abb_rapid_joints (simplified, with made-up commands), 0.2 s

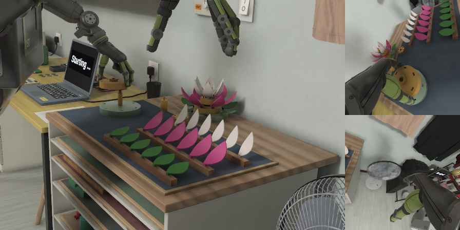R joints 79 79 -43 114 -98 93 -149, 421 -378 387, 0 0 -100, 100 0 0, 96, tips 15 -12 123, 21 106 124, 4 106 125, -13 107 122, -28 104 102. L joints 66 118 -96 114 120 -31 -47, 265 495 123, -1 -1 -100, -93 36 1, 93, tips 15 7 124, 24 -100 125, 6 -100 125, -10 -43 56, -22 -42 51. Torso joints 455. Base. Camera 334 -1086 493, 9 95 -29, 100 -8 4
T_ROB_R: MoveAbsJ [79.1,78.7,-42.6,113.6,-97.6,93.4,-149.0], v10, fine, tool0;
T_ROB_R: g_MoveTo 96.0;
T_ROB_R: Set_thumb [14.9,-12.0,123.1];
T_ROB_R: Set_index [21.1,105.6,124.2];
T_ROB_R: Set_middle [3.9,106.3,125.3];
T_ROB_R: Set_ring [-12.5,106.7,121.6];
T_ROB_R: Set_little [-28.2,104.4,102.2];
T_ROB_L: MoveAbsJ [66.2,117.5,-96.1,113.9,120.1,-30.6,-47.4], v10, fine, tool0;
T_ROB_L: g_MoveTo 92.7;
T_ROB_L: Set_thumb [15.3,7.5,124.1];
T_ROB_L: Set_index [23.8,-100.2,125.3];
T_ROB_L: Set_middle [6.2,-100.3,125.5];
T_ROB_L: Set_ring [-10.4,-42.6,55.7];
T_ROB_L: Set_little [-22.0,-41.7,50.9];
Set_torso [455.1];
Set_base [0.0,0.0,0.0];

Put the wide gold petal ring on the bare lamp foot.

T_ROB_L: MoveAbsJ [66.4,114.8,-95.6,110.1,120.2,-30.5,-46.6], v150, fine, tool0;
T_ROB_L: g_MoveTo 78.1;
T_ROB_L: Set_thumb [16.0,-18.9,126.8];
T_ROB_L: Set_index [22.6,-86.0,127.5];
T_ROB_L: Set_middle [6.2,-88.2,126.2];
T_ROB_L: Set_ring [-10.7,-42.8,55.3];
T_ROB_L: Set_little [-21.3,-40.9,51.5];
Set_base [-0.1,0.0,0.0];
